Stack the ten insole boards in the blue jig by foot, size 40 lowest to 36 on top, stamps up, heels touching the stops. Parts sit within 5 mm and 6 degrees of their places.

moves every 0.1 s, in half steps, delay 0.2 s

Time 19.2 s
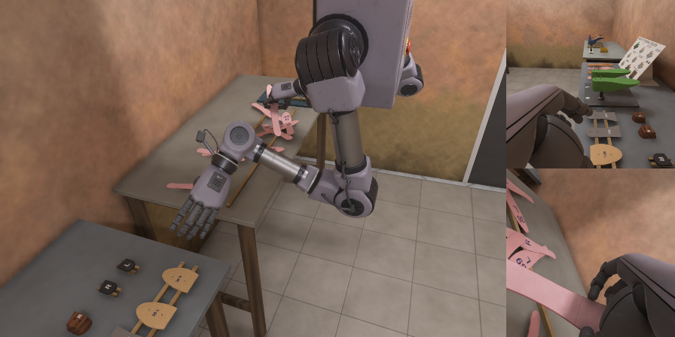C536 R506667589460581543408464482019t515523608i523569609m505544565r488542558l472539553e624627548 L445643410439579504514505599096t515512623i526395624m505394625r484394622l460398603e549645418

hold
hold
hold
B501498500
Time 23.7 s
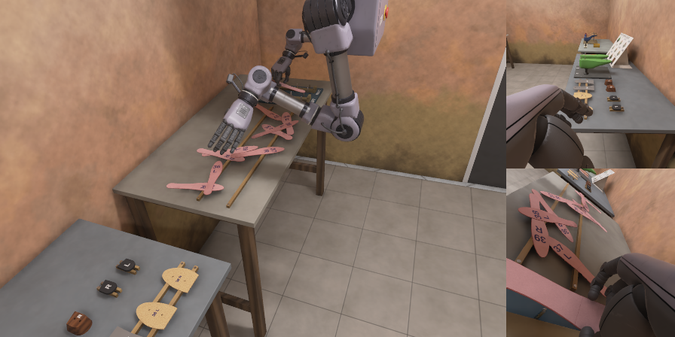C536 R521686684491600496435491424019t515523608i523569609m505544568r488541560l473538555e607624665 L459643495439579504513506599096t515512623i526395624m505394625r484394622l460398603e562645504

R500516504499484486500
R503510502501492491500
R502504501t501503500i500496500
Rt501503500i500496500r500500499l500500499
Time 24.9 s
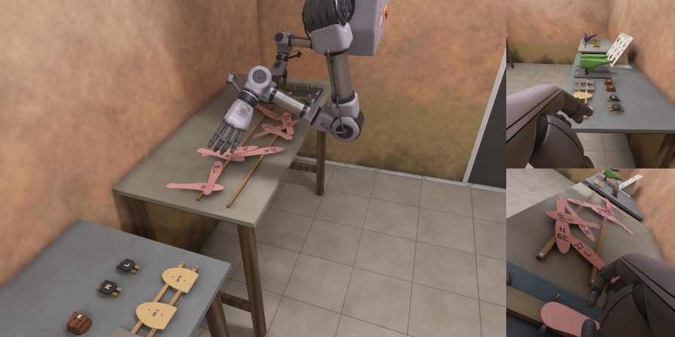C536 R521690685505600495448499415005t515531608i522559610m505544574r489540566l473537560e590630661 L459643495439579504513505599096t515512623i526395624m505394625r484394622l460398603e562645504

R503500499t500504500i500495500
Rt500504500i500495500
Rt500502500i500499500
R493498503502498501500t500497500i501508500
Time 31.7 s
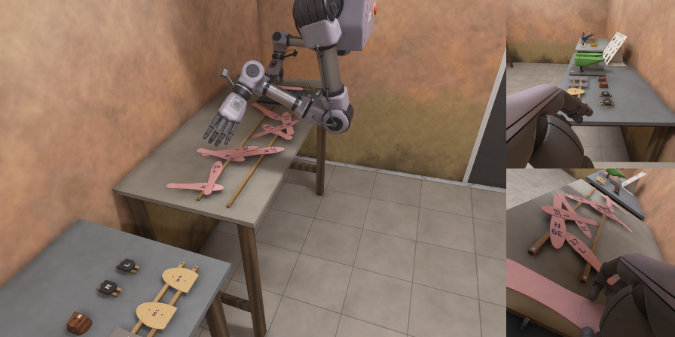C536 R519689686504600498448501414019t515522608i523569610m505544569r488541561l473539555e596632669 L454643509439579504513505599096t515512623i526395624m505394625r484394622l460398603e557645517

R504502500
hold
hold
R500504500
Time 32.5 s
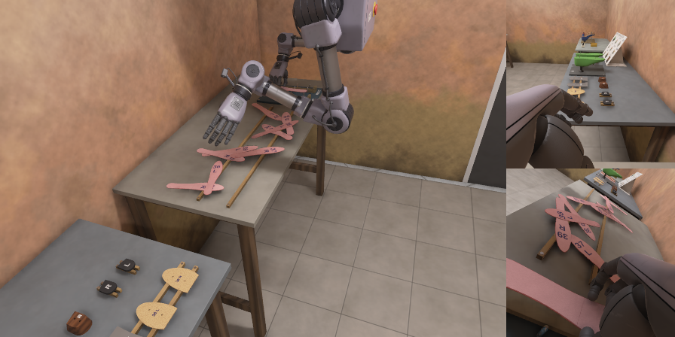C536 R521691685505600496447499415019t515523608i523569610m505544569r488541561l473539555e596632669 L454643509439579504513505599096t515512623i526395624m505394625r484394622l460398603e557645517

R502528501500498500500
R500526500
R501522498
R505516499
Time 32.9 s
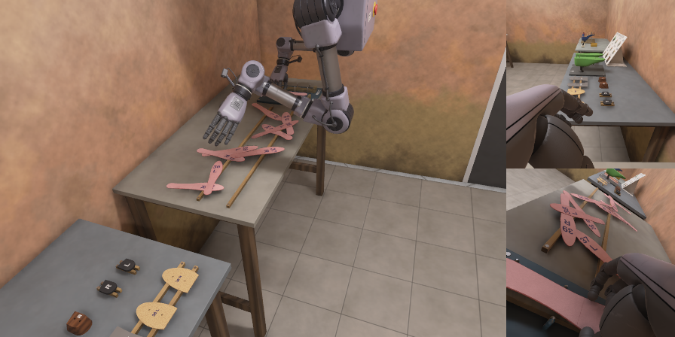C536 R522697686505600495449499414019t515522608i523569610m505544569r488541561l473539555e593634666 L454643509439579504513505599096t515512623i526395624m505394625r484394622l460398603e557645517

R508510498
R507506497
hold
R505502499
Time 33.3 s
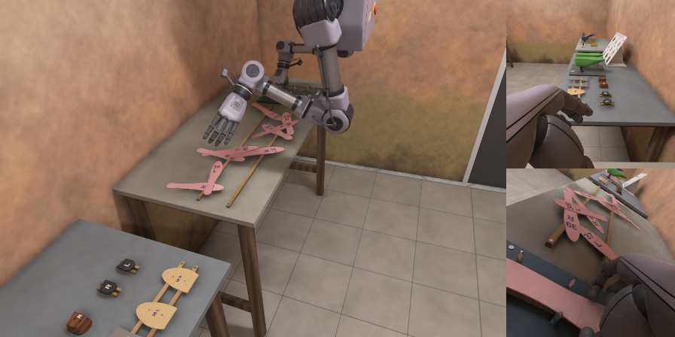C536 R522700685505600496449499414019t515523608i523569610m505544569r488541561l473539555e594635666 L454643509439579504513505599096t515512623i526395624m505394625r484394622l460398603e557645517

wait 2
Rt501502499i500498499
Rt499500500i500499500
Rt500499500i500501500
R504500498
Rt501498500i500502500
Rt500497500i500503500m500500501r500500501l500500501
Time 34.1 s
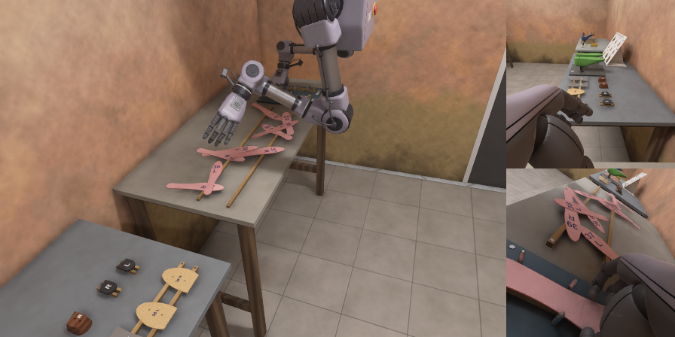C536 R523701685505600495449499414019t514522608i523570610m505544569r488541561l473539555e594635665 L454643509439579504513505599096t515512623i526395624m505394625r484394622l460398603e557645517

Rt500494500i500506500m500500503r500499503l500499502
Ri500506500m500500504r500499504l500499503
Rt501496500m500500504
Rr500500502l500500502
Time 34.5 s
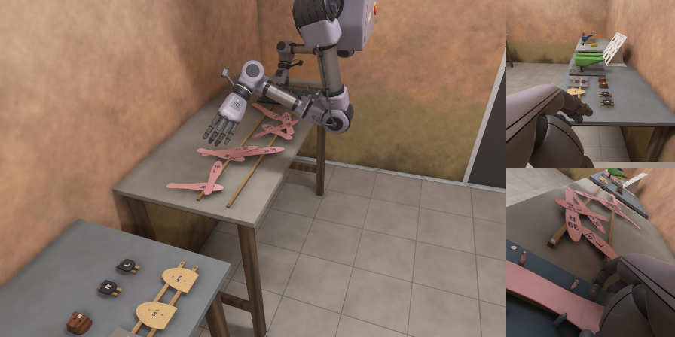C536 R523701685505600496449499414024t515519608i523573610m505543570r489541562l473538556e594635665 L454643509439579504513505599096t515512623i526395624m505394625r484394622l460398603e557645517

hold
Rm500500501r500500501
R500498500
R500494500
R500478500
R500458500
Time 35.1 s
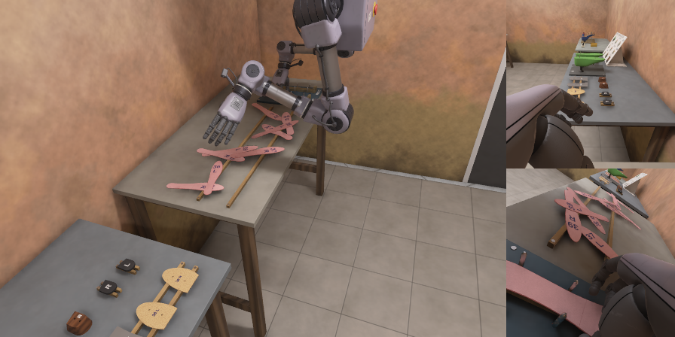C536 R523700685505600496449499414030t516515608i524577610m505543574r489540566l473538559e594635665 L454643509439579504513505599096t515512623i526395624m505394625r484394622l460398603e557645517

R502444497504498505500
R504438489512498512500
R510444480517498517500
R512452472523496523500
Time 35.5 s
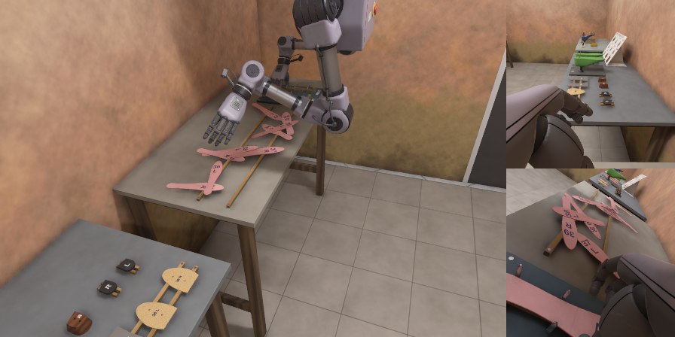C536 R523691685503600498449500414030t516515608i524577610m505543574r489540566l473538559e602630670 L454643509439579504513505599096t515512623i526395624m505394625r484394622l460398603e557645517

R512456468526494527500
R513458466526494530500
R512460468526496530500
R512462468526496530500
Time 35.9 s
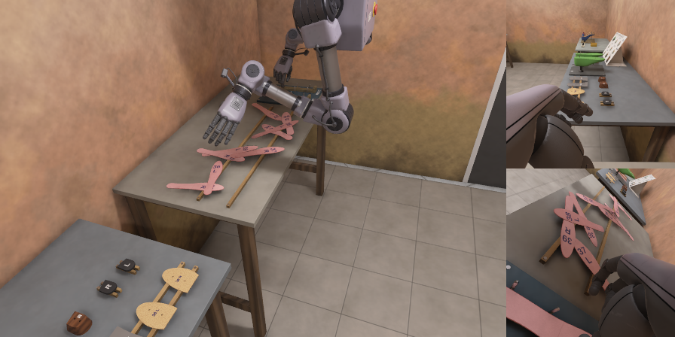C536 R525681679486598515451507413030t516515608i524577610m505543574r489540566l473538559e619620672 L454643508439579504513505599096t515512623i526395624m505394625r484394622l460398603e557645517

R512462468526494530500
R512462468525494532500
R511468474521496527500
R507476481516496519500
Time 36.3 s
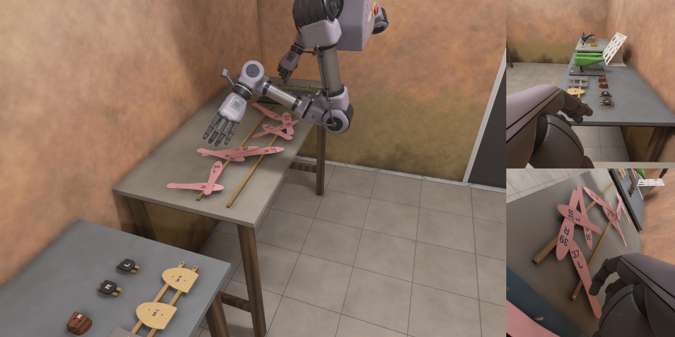C536 R527672673465588533452513413030t516515608i524577610m505543574r489540566l473538559e633609672 L454643508439579504513505599096t515512623i526395624m505394625r484394622l460398603e557645517

R503484488510498511500
R500494496504500505500
R500500500501500503500
hold
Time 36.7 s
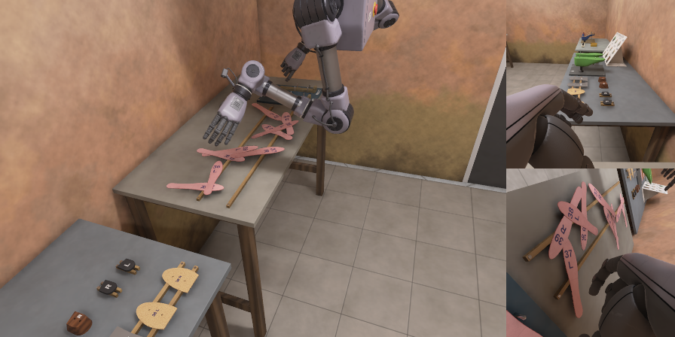C536 R527667670454580540452516414030t516515608i524577610m505543574r489540566l473538559e638607670 L454643508439579504513505599096t515512623i526395624m505394625r484394622l460398603e557645517

hold
hold
B499503503
B497511512
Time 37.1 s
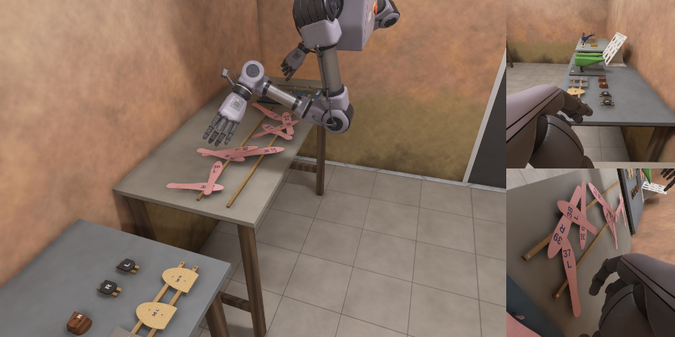C536 R527667670453579540452516414030t516515608i524577610m505543574r489540566l473538559e638606670 L454643509439579504513505599096t515512623i526395624m505394625r484394622l460398603e557645517

B493523525
B489535539
B485545550
B482553559
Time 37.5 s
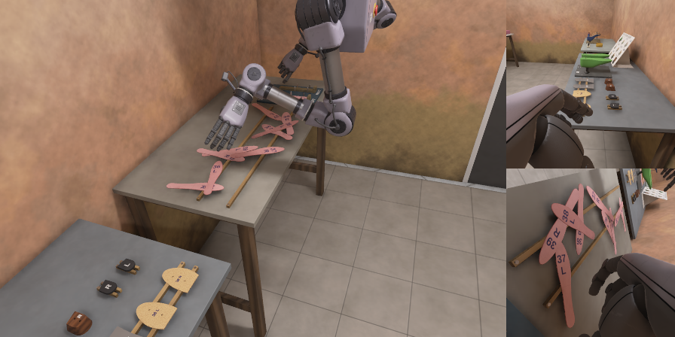C536 R522667662451579538457516411030t516515608i524577610m505543574r489540566l473538559e634606668 L456643497438579501508505600096t515512623i526395624m505394625r484394622l460398603e558645512

R501500498 B480559566
B478562570
B477563571
B478561569
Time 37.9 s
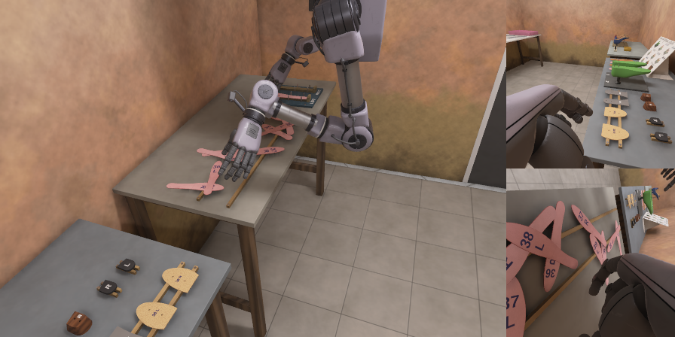C536 R502667622445579527475516404030t516515608i524577610m505543574r489540566l473538559e610606650 L471643448439579489488505599096t515512623i526395624m505394625r484394622l460398603e570645482

B480557565
B482552559
B485544549
B489534538
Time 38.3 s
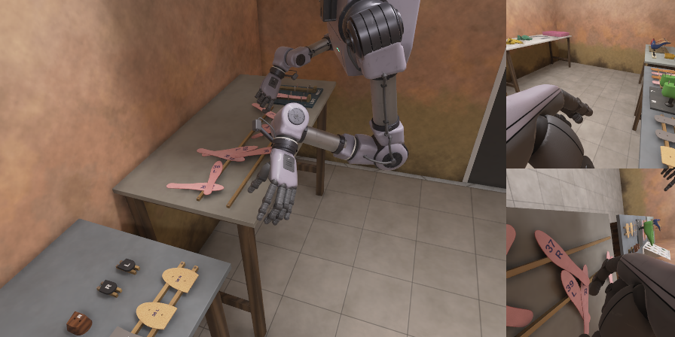C536 R492667583441579516494516401030t516515608i524577610m505543574r489540566l473538559e592606631 L495643405443579477470505595096t515512623i526395624m505394625r484394622l460398603e585645458

B493522526
B497509512
hold
hold
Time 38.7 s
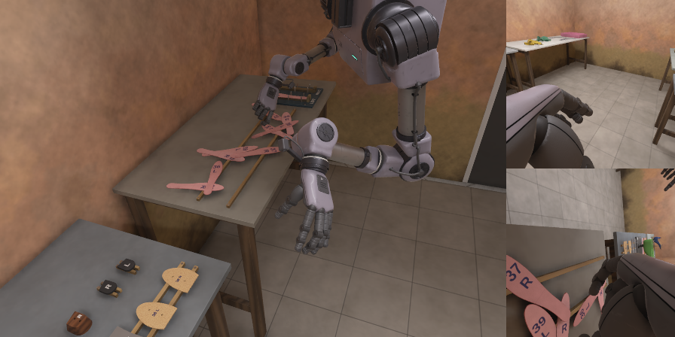C536 R490667565440579512502516401030t516515608i524577610m505543574r489540566l473538559e586606621 L507643389445579473462505592096t515512623i526395624m505394625r484394622l460398603e593645448

hold
hold
hold
hold
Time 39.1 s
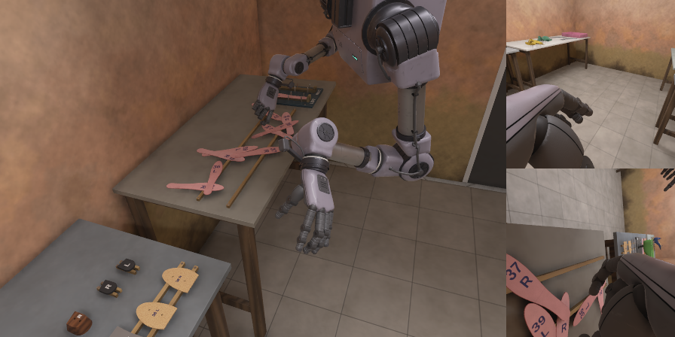C536 R490667567440579512502516401030t516515608i524577610m505543574r489540566l473538559e586606622 L507643390445579473462505592096t515512623i526395624m505394625r484394622l460398603e592645449

R501508498499500495500t500498503i500503503
R501518498498500487500
R500532496497500477500t500498503
R502542492496500467500
R503548490497498463500
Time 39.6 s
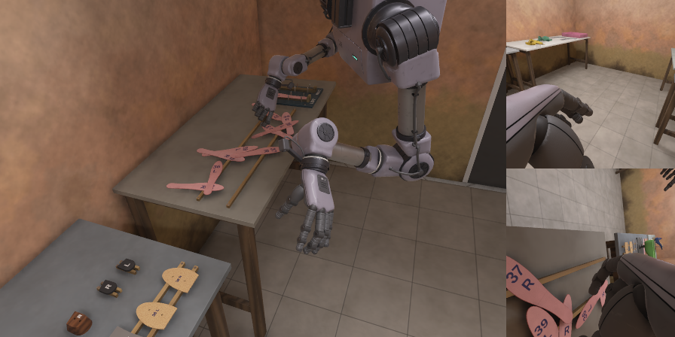C536 R491670566444582511503515401033t516513611i524580612m505543574r489540566l473538559e585611619 L507643390445579473462505592096t515512623i526395624m505394625r484394622l460398603e592645449

R503550490497498463500
R503550490495498462500
R503550490495498462500
R502550489497500463500
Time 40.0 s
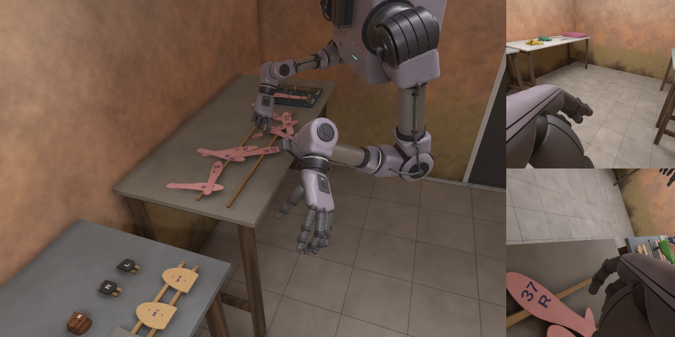C536 R492680564467594508507511401034t516513612i524580613m505543574r489540566l473538559e579626606 L507643390445579473462506592096t515512623i526395624m505394625r484394622l460398603e592645449

R502548489497500466500
R502538492498500473500
R502526497498498480500
hold
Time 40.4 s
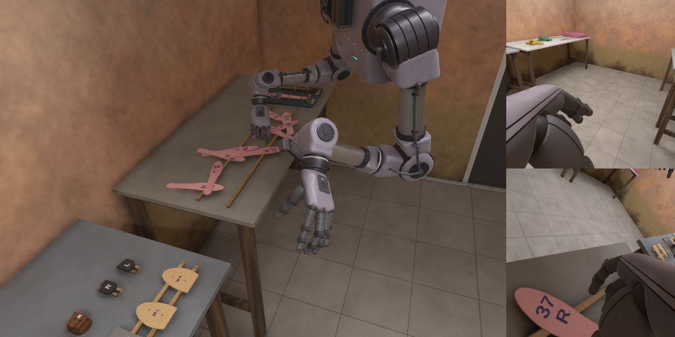C536 R494691562492600505510506401034t516513612i524580613m505543574r489540566l473538559e570636594 L507643390445579473462506592096t515512623i526395624m505394625r484394622l460398603e592645449

R500504500500500496500
R500500500
hold
R500502500
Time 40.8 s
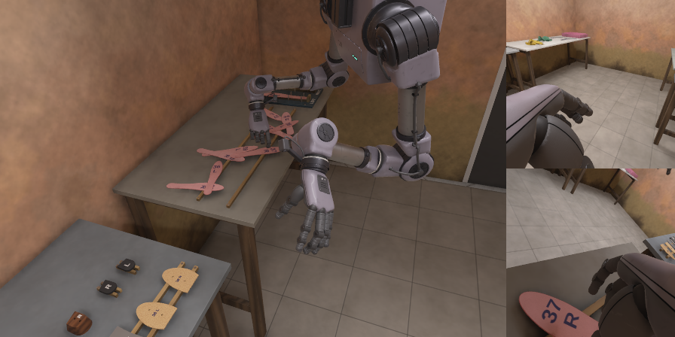C536 R494693562498600504511504401034t516513612i524580613m505543574r489540566l473538559e568637592 L507643390445579473462505592096t515512623i526395624m505394625r484394622l460398603e592645449

R500508500
R500518500
R500532500
R502542501
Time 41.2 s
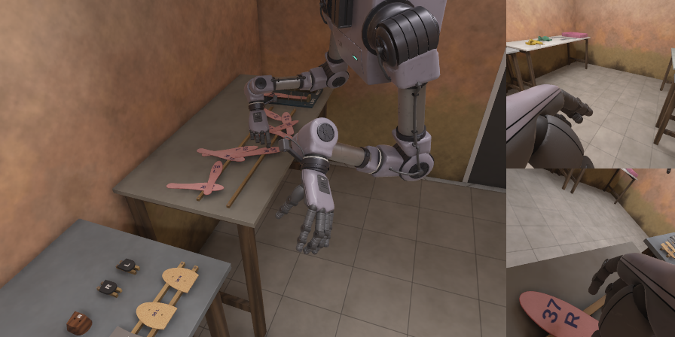C536 R494694562498600504511504401034t516513612i524580613m505543574r489540566l473538559e568638591 L507643390445579473462505592096t515512623i526395624m505394625r484394622l460398603e592645449

R500542500
R500532500
R499520502
R499512502
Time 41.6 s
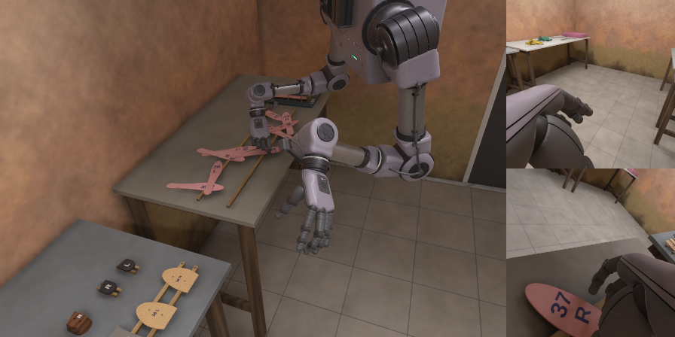C536 R494702562498600504511504401034t516513612i524580613m505543574r489540566l473538559e568640587 L507643390445579473462506592096t515512623i526395624m505394625r484394622l460398603e592645449

hold
hold
hold
hold
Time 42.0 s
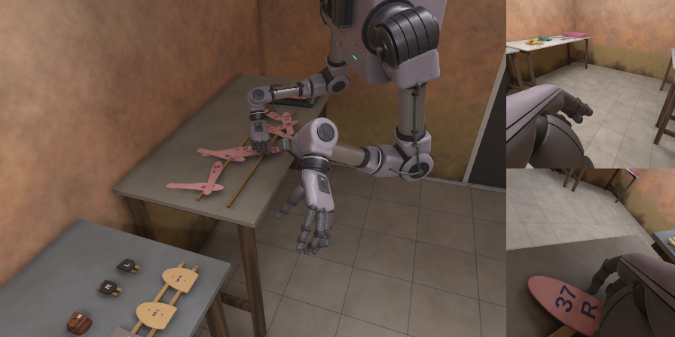C536 R494705562498600504511504401034t516513612i524580613m505543574r489540566l473538559e567640586 L507643390445579473462505592096t515512623i526395624m505394625r484394622l460398603e592645449

Rt500504497i500496497
Rt500505497i500495497
Ri500495497
Rt500503498i500496499
Rt500505499i500495500
Rt500504500i500499500
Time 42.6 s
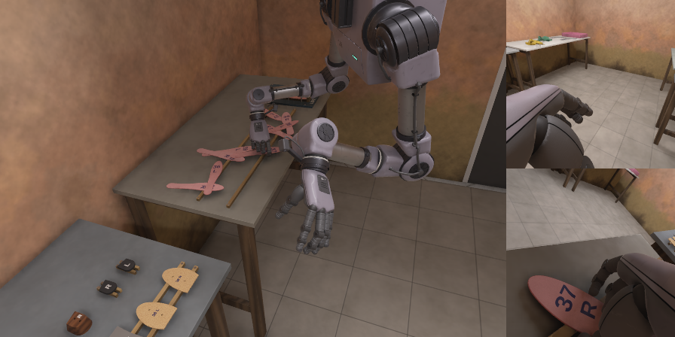C536 R494705562498600504511505401027t516517609i524576610m505543574r489540566l473538559e567640586 L507643390445579473462505592096t515512623i526395624m505394625r484394622l460398603e592645449

Rt500505499i500497499m500500499
Rt501507499i500494498m500500497r500500497l500500497
Rt501509498i500492497
Rt501506499i500494498m500500497r500500497
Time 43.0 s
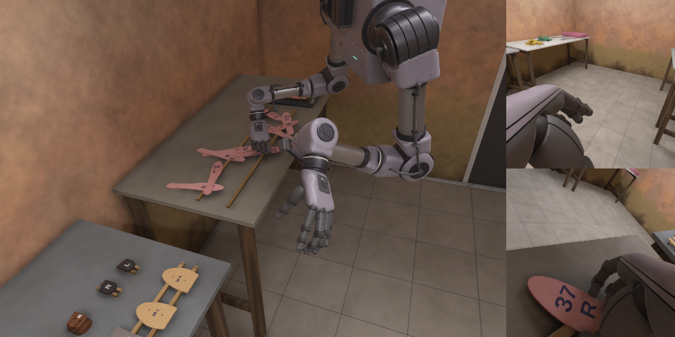C536 R494704562498600504511505401024t515519608i523574609m505543574r489540566l473538559e567640586 L507643390445579473462505592096t515512623i526395624m505394625r484394622l460398603e592645449

R503500499t501504500i500497500m500500497r500500497l500500498
R503498499t500504500m500500497l500501498
R503492495m500500497r500501498
R502482492
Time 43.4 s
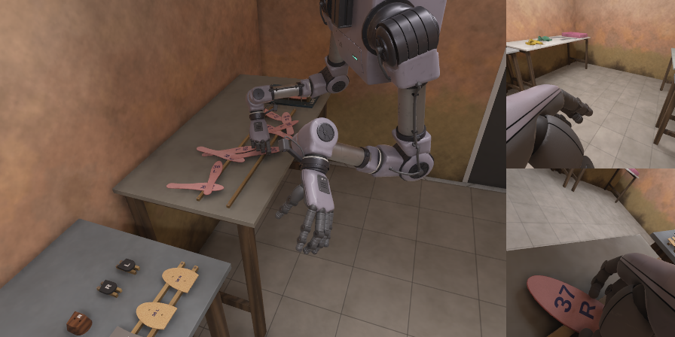C536 R494704562498600504511505401022t515521608i523572608m505544570r489540562l473538556e568640586 L507643390445579473462505592096t515512623i526395624m505394625r484394622l460398603e592645449

R503464490
R503446495499502502500
R502438504499508506500
R502440515498516508500
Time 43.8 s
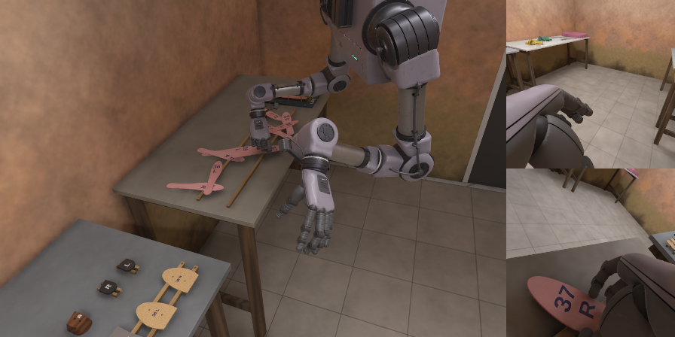C536 R495700560498600504511505401021t515522609i523573610m505544567r488541560l473539555e569640587 L507643390445579473462505592096t515512623i526395624m505394625r484394622l460398603e592645449

R503448523497524510500
R501460529496530511500
R502478532494534506500
R500500531494534499500
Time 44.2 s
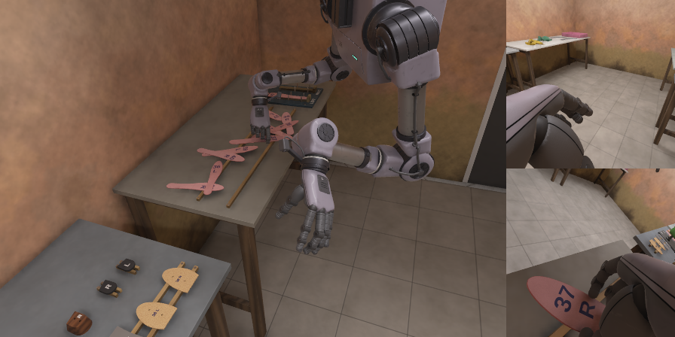C536 R495687563492600504497503400021t515522609i523573610m505544567r488541560l473539555e575627606 L507643390445579473462505592096t515512623i526395624m505394625r484394622l460398603e592645449

R498516531495534492500
R498524531496534488500
R498528534494536487500
R499526532493534489500
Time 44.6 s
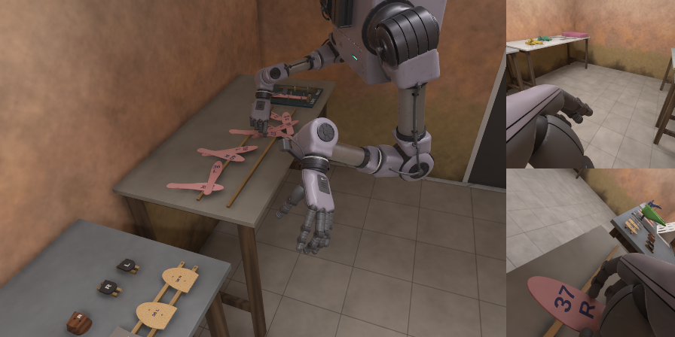C536 R495687570495600502473501404021t515522609i523573610m505544567r488541560l473539555e577619614 L507643390445579473462505592096t515512623i526395624m505394625r484394622l460398603e592645449

R500522528495530490500
R499516521497522493500
R499510513498514496500
hold
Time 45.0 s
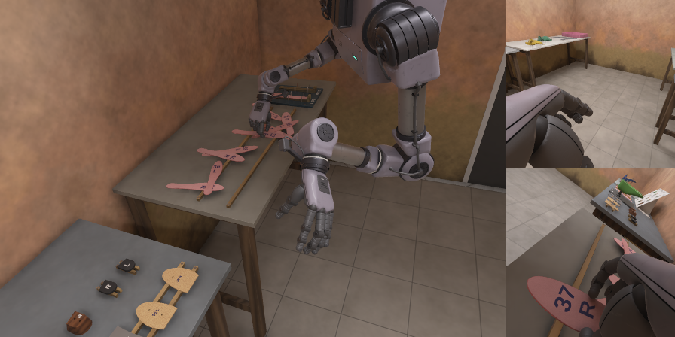C536 R495692576504600497451500413021t515522609i523573610m505544567r488541560l473539555e577617616 L507643390445579473462505592096t515512623i526395624m505394625r484394622l460398603e592645449

hold
hold
R500510500
R500518500500498500500
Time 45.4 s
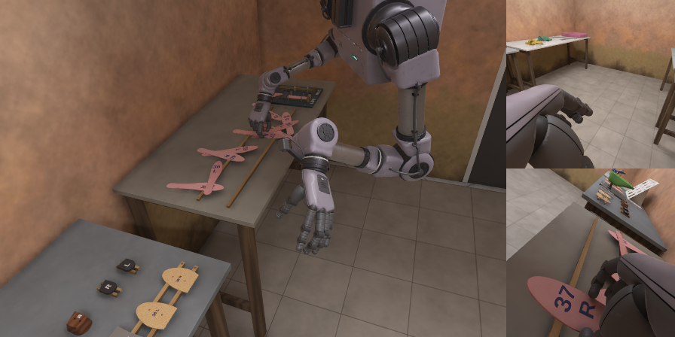C536 R495693577505600496448499415021t515522609i523573610m505544567r488541560l473539555e577616617 L507643390445579473462505592096t515512623i526395624m505394625r484394622l460398603e592645449

R500532500
R500538500499498502500
R500540500498498499500
R500532500498498499500
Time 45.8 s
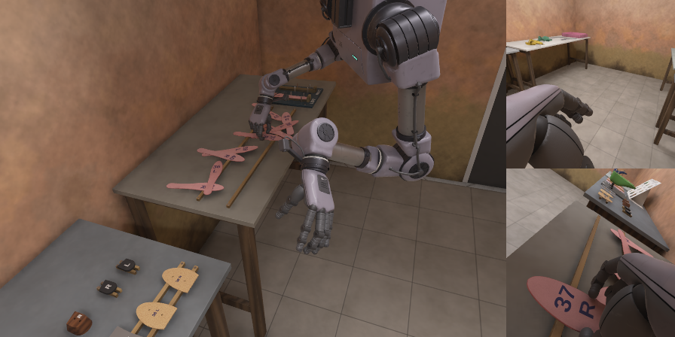C536 R495698577505600496448499414021t515522609i523573610m505544567r488541560l473539555e578621612 L507643390445579473462505592096t515512623i526395624m505394625r484394622l460398603e592645449

R498522499500498500500
R500512500
hold
hold
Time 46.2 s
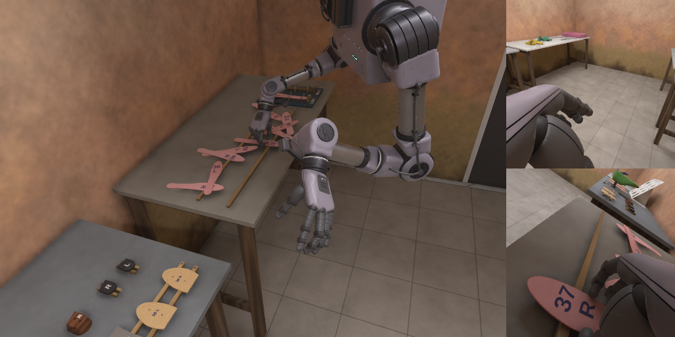C536 R495704577505600496450499413021t515522609i523573610m505544567r488541560l473539555e577625608 L507643390445579473462506592096t515512623i526395624m505394625r484394622l460398603e592645449

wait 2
Rt501502499i500498499m500500501r500500501l500500501
Rt500498500i500501500m500500504r500499503l500499502
Rt500494501i500504501m500500506r500499505l500499504
Rt500493501i501505501m500500506r500499505l500499504
Rt500494501i500505501
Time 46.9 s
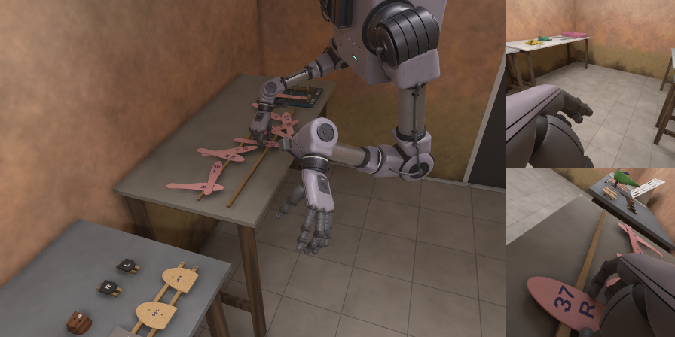C536 R495704577505600496450499413021t515522608i523573609m505543569r489541561l473538555e577625608 L507643390445579473462505592096t515512623i526395624m505394625r484394622l460398603e592645449

Rt500497500
Rt500499500i500501500
hold
R500498500
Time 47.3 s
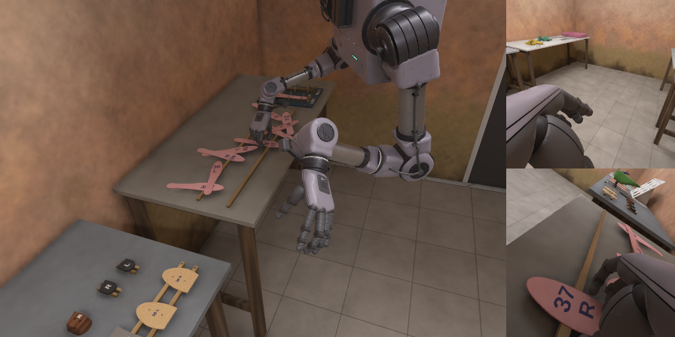C536 R495704577505600496450499413031t515514609i524578611m505543574r489540566l473538559e577625608 L507643390445579473462505592096t515512623i526395624m505394625r484394622l460398603e592645449

R500494500
R500484500
R500468500
R494452494501502503500
R483438485502504508500
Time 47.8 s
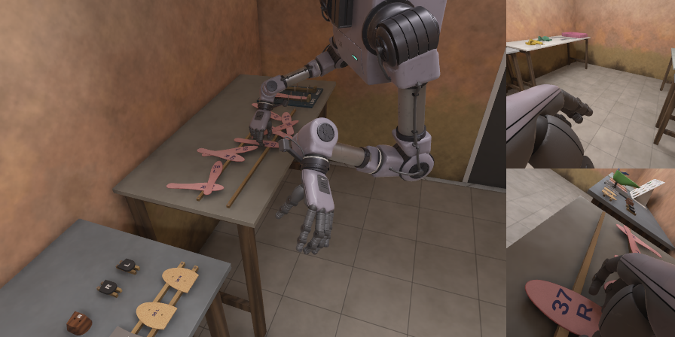C536 R495700577505600496450499414031t515515609i524578611m505543574r489540566l473538559e577623610 L507643390445579473462505592096t515512623i526395624m505394625r484394622l460398603e592645449

R469438470502506515500
R453442453504508524500
R443454443506512525500
R440470441506512517500
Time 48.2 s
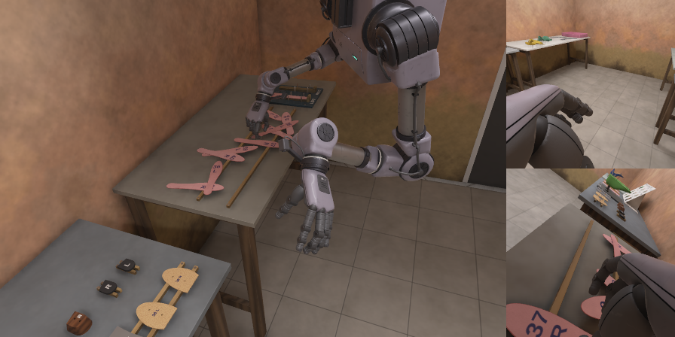C536 R490689573497600498447496415031t515514609i524578611m505543574r489540566l473538559e578619614 L507643390445579473462505592096t515512623i526395624m505394625r484394622l460398603e592645449

R440492445503512502500
R438514449499510486500
R438530451495510474500
R442536453493510468500
